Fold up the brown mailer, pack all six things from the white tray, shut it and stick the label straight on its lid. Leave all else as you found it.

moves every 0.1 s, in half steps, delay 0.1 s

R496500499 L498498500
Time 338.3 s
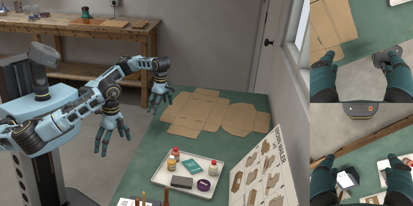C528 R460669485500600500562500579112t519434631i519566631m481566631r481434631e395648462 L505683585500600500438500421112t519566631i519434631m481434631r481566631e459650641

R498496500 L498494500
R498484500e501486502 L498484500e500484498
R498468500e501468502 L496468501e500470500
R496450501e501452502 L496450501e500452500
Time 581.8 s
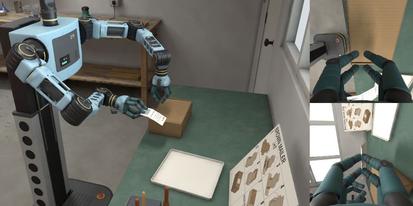C528 R488676563594517470484598506000t519495631i519506631m481507630r481496631e428645508 L509678597500600500595500470009t519512631i519487631m481487631r481513631e474608664

B522552500
B524557500
B524558500
Rt500511495i500480489 B524557500
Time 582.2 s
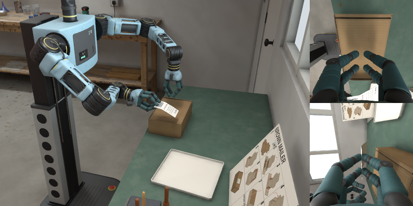C528 R505676584594518470483598505000t519495631i519506631m481507630r481496631e444645528 L526678618500600500595500470009t519512631i519487631m481487631r481513631e490608684

B523554500
B520548500
B516539500
B512528500
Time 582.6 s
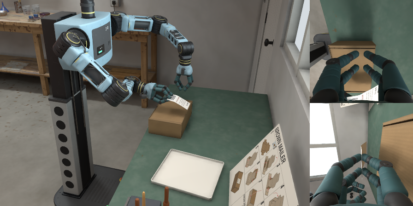C528 R520676602594518469483598505000t519495631i519506631m481507630r481496631e458645545 L541678636500600500595500470009t519512631i519487631m481487631r481513631e504608701

B507516500
hold
hold
hold
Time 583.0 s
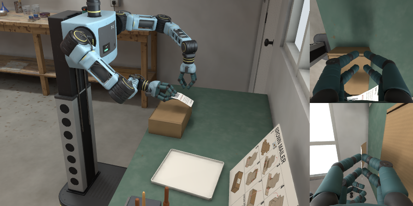C528 R522676604594517469483598505000t519495631i519506631m481507630r481496631e461645548 L543678638500600500595500470009t519512631i519487631m481487631r481513631e507608705

hold
hold
R500500502
hold
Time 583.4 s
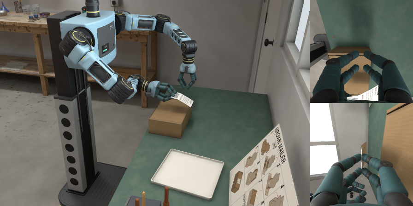C528 R522676605594518470483598505000t519495631i519506631m481507630r481496631e461645549 L543678639500600500595500470009t519512631i519487631m481487631r481513631e507608705

hold
R489504504501500504500 L487498476
R482510508503500507500 L479498458
R476516513504500511500 L473500440
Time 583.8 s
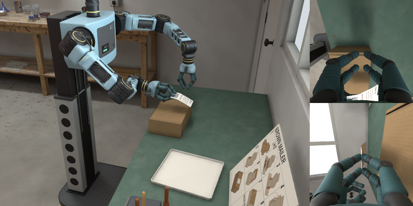C528 R521677605593519470482598506000t519495631i519506631m481507630r481496631e460645549 L542678636500600500595500470009t519512631i519487631m481487631r481513631e508608703

R474520513506500512500 L470498434
R474522513505500514500 L469498429
R473524510505500514500 L469498429
R473524510505498514500 L469498431
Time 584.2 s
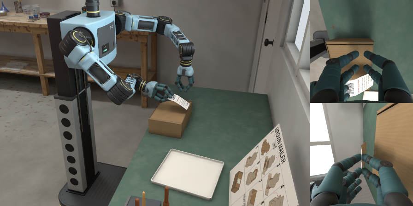C528 R517681607592526470475596508000t519495631i519506631m481507630r481496631e459647550 L538678626500600500595500470009t519512631i519487631m481487631r481513631e510609696

R475524509503498513500 L469498431
R478526507505500514500 L469500431
R478528505505500515500 L469506431e509502443
R481528504508500520500 L472518436
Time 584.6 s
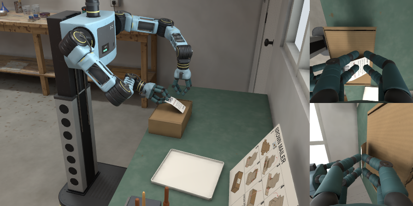C528 R514685609590534471468594510000t519495631i519506631m481507630r481496631e457649551 L533678615500600500595500470009t519512631i519487631m481487631r481513631e512610687

R483528504509500525500 L475530441
R487526503511500531500 L478540446
R491522502511500533500 L480550452
R494514501508500527500 L487556468
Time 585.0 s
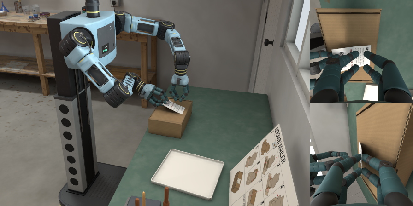C528 R512690609583548473454588515000t519495631i519506631m481507630r481496631e456650549 L530684606500600500595500470009t519512631i519487631m481487631r481513631e512613679

L492558482
L496550493
L496542499
L498532501
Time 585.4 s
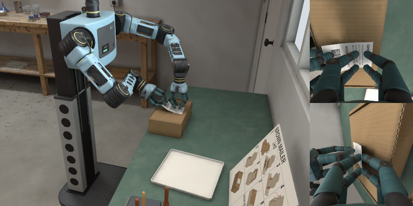C528 R511691609580554474448584517000t519495631i519506631m481507630r481496631e456650549 L529692604500600500595500470009t519512631i519487631m481487631r481513631e511617675

L498526501
L498516500
hold
hold
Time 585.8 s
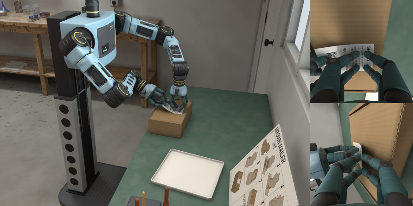C528 R511691609580554474448584517000t519495631i519506631m481507630r481496631e456650549 L529695604500600500595500470008t519512631i519488631m481489630r481512631e511619675

hold
Rt500505498i500489495m500491496r500509496 Lt500501500m500498501
Rt500499500i500499500m500501500r500501500
Rt500498500i500502500m500502500r500498500 Li500498501m500497501
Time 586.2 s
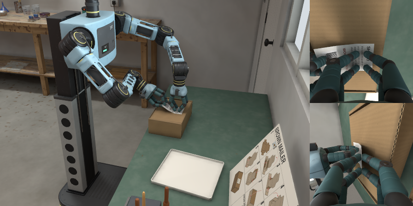C528 R511691609580554474448584517000t519494631i519506631m481507630r481495631e456650549 L529695604500600500595500470008t519512631i519488631m481489630r481512631e511619675

Rt500496500i500504500m500504500r500496500
R500498500t500489500i500511500m500510500r500489500 Lr500501500
Rt500487500i500514499m500514500r500486500
Rt500490500i500514498m500511500r500489500 Li500497501
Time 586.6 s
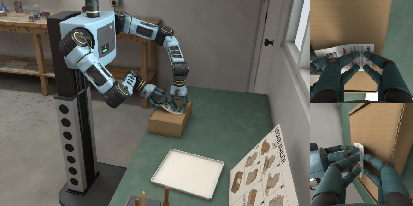C528 R511691609580554474448584517014t519485631i519516632m481516631r481487631e456650549 L529695604500600500595500470008t519512631i519488631m481488631r481512631e511619675

Ri500510498m500504500 Lt500502501m500497502r500502501
hold
Lm500496502
R489498502i500501499
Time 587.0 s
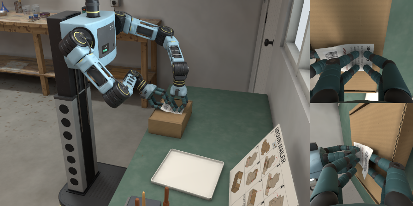C528 R512691609580554474448584517028t519480631i519525630m481521631r481481631e456650549 L529695604500600500595500470008t519512631i519488631m481488631r481512631e511619675

R478498505i500499500 Lt500503501
R467496509i500498500 Lr500502501
R458496511i500497500 Li500498501
R458494513503500507500i500497500 Li500500501
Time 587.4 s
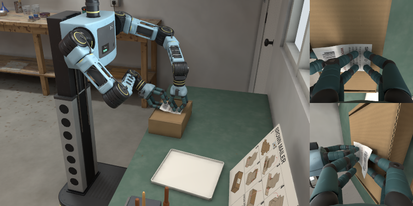C528 R508690610580554475448584517026t519480631i519523631m481520631r481480631e455651549 L529695604500600500595500470011t519512631i519486632m481485632r481512631e511619675

R458494513506500518500 Li500501500m500499500
R460492513510500529500i500498500 Lm500500499
R460492511511502540500i500498500 Lt500501500i500502499m500501500
R469494509510500537500 Lm500502500r500500499
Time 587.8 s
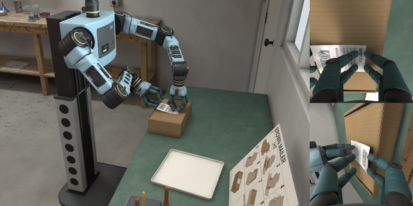C528 R502690612573565477438576520024t519480631i519520631m481520631r481480631e454652549 L529695604500600500595500470012t519514631i519486632m481485632r481513631e511619675

Lt501500500i500502499m500502500
R491498502503500513500 Lt500500501
Lt500499500m500503499
R498498500 Li500499500
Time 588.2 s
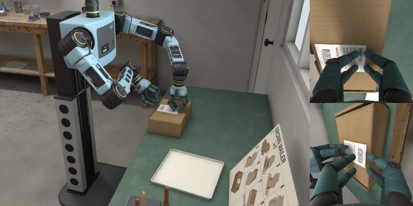C528 R499690613565573479430568522023t519480631i519519631m481520631r481480631e453652549 L529695604500600500595500469009t519513631i519488631m481485632r481513631e511619675

Li500499500m500504499
hold
R502496500503500505500 L499488506
R507492497506500512500 L501460513
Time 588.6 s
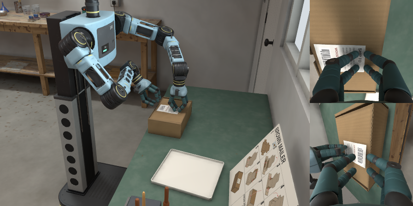C528 R499689613564574479430568522023t519480631i519519631m481520631r481480631e453652549 L529695604500600500595500469010t519513631i519487631m481489631r481513631e511619675

R514486495508500520500 L509444533m500499500
R514484493508500527500 L517448559
R516482493510500529500 L524464582e502470572
R515482495510500529500 L527476595e496476579
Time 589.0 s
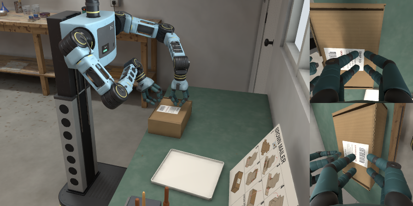C528 R502687612554582482422557525023t519480631i519519631m481520631r481480631e454651548 L531688611501600500595499470010t519513631i519487631m481488631r481513631e512615683

R518482494510500529500 L530482599
R518482494510500529500 L530484601
R521486490511500533500t500501500m500499500r500501500 L526482601t500512500i500488500m500487500r500512500
R527494488514500544500 L517480596t500524500i500476500m500475500r500524500
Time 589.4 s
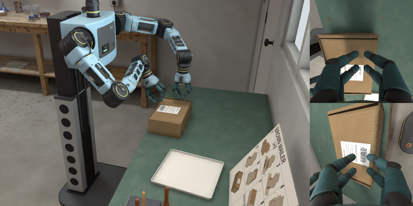C528 R505685611540591487414542528023t519480631i519519631m481520631r481480631e456650548 L536685627500600499595499470013t519515631i519485631m481486631r481515631e510612697

R534504485516500553500 L509478594t500528500i500472500m500471500r500528500
R538510486519500560500 L503478591r500521500
R536518488518500554500 L501478591
R531532489515500541500 L501478591
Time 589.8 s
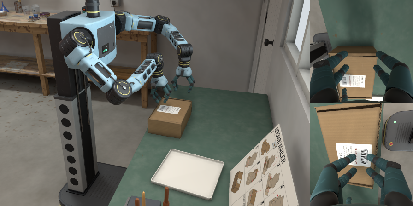C528 R510687610511599495405512530022t519481631i519519631m481519631r481481631e460647551 L538682642500600499595499470066t519542631i519459631m481459631r481541631e505609709

R523542491511500525500 L501478591
R514542493 L499476590e461476561
R505536495 L499476590e457478560
R501530496 L499476590
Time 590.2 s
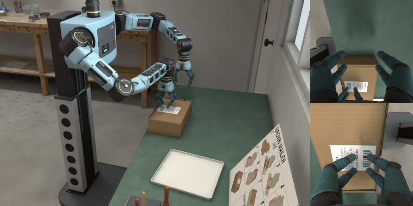C528 R513693609499600500405500530022t519481631i519519631m481519631r481481631e461646553 L539678657501600500595499469069t519542631i519458631m481457631r481542631e498606720

R499522498 L499480576
L499488549
R507496496 L499494522
R523478491
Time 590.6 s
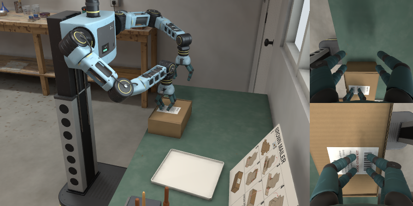C528 R513696608500600500405500531022t519481631i519519631m481519631r481482631e460647553 L539676666500600499595500469069t519542631i519458631m481457631r481542631e493605726

R543474483r500499500
R558484479 L498498500
R554504482
R536518486
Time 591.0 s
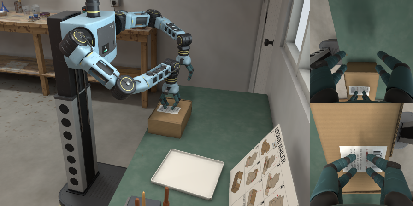C528 R521693606499600500405499531022t519481631i519519631m481519631r481481631e464643555 L539676666500600500595500470069t519542631i519458631m481457631r481542631e493605726

R516520492
R505514497
hold
hold
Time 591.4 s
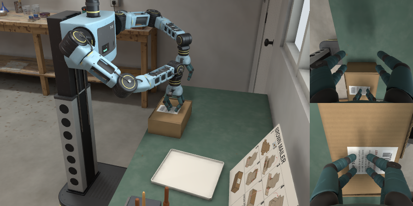C528 R523695605500600500405500531021t519482631i519519631m481519631r481481631e465642556 L539676666500600500595500470069t519542631i519458631m481457631r481542631e493605726

hold
Rt500499500
Rt500498501r500499501
L499498498
hold
Rt500497501r500498501
hold
Rr500498501
hold
Rt499496501
hold
R496484491t499483500i500512500m500512500r500484501
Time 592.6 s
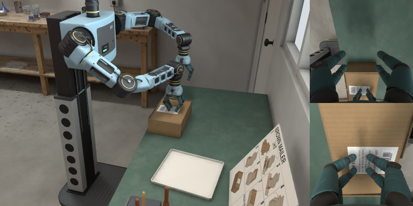C528 R523695605501600500405501531022t518481631i519519631m481519631r481482631e465642556 L539676666500600500595500470069t519542631i519458631m481457631r481542631e493605726

R493446478t500468499i500523500m500524500r500468499
R487422450t500470498i500522500r500469498
R475428412t501487499r500485499 L497498497
R467448379t500501500r500498500
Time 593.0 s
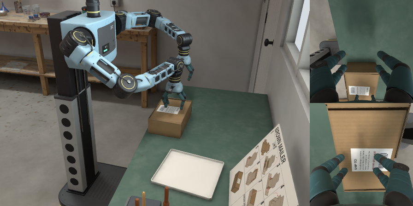C528 R522687599501600500405501531073t518451630i519540631m481540631r481453630e464642550 L539676666500600500595500470069t519542631i519458631m481457631r481542631e493605726

R463464360t500506501
R462472354r500503500
R463474352r500502500e445484395
R463474352e443470392
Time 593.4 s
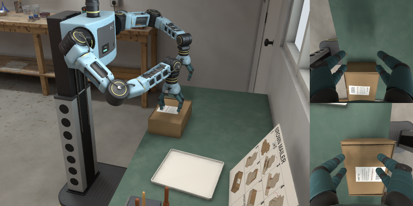C528 R517682577501600500405501530069t518457631i519542631m481543631r481457631e456642533 L539676666500600500595500470069t519542631i519458631m481457631r481542631e493605726

R461474351
R461474351
R461474351
R468478375
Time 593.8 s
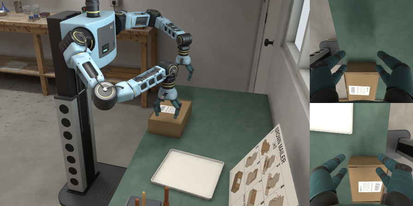C528 R512678554501600500405501531069t518457631i519543631m481543631r481457631e445636517 L539676666500600500595500470069t519542631i519458631m481457631r481542631e493605726

R478486419
hold
hold
R497498497
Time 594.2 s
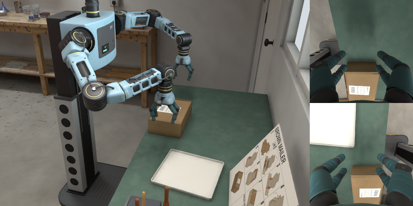C528 R509676544500600500405500530069t518457631i519543631m481543631r481457631e440634512 L539676666500600500595500470069t519542631i519458631m481457631r481542631e493605726

hold
L498498500
hold
hold
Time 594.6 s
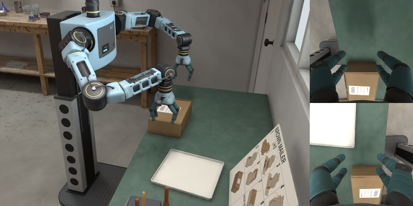C528 R509676544500600500405500530069t518457631i519543631m481543631r481457631e440634512 L539676666500600500595500470069t519542631i519458631m481457631r481542631e493605726

hold
hold
hold
hold
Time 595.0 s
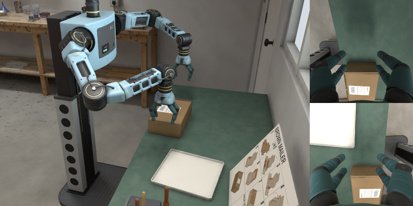C528 R509676544500600500405500531069t518457631i519543631m481543631r481457631e440634512 L539676666500600500595500470069t519542631i519458631m481457631r481542631e493605726

done
